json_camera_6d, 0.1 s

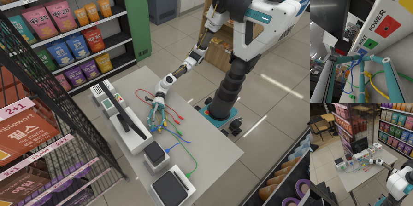R -10 143 840, -19 84 -51, 11 54 83, 3, tips 0 -11 198, 4 5 197, -4 5 197. Base. Camera 801, -6 -60 -80
{"arm": {"position": [-0.010, 0.143, 0.840], "rotation": [-0.974, -0.103, 0.201, 0.115, 0.539, 0.834], "gripper": 0.003, "thumb": [0.000, -0.011, 0.198], "index": [0.004, 0.005, 0.197], "middle": [-0.004, 0.005, 0.197]}, "base": [0.000, 0.000, 0.000]}

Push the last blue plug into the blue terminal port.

{"arm": {"position": [-0.010, 0.152, 0.834], "rotation": [-0.974, -0.104, 0.200, 0.114, 0.539, 0.835], "gripper": 0.025, "thumb": [0.000, 0.012, 0.188], "index": [-0.020, -0.012, 0.183], "middle": [0.020, -0.012, 0.183]}, "base": [0.000, 0.000, 0.000]}
